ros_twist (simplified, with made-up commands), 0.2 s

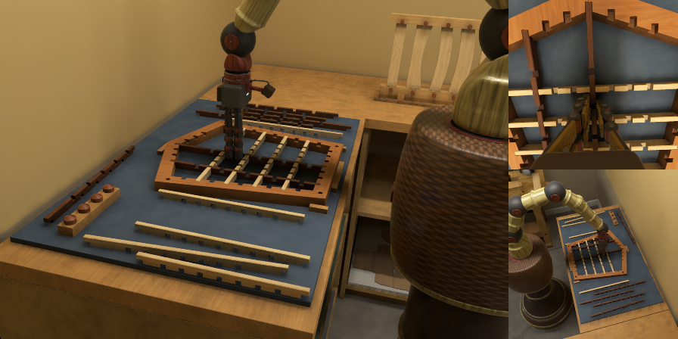R 601 -22 46, -1 0 -100, 7 -100 0, 12. Base. Camera 181 1062 537, 29 -86 -42, -94 -34 4

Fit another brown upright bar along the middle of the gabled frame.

twist: {linear: {x: 0.002, y: 0.000, z: -0.001}, angular: {x: 0.00, y: 0.00, z: 0.00}}
gripper: {position: 0.019}
cmd_vel: {linear: {x: 0.000, y: 0.000}, angular: {z: 0.00}}
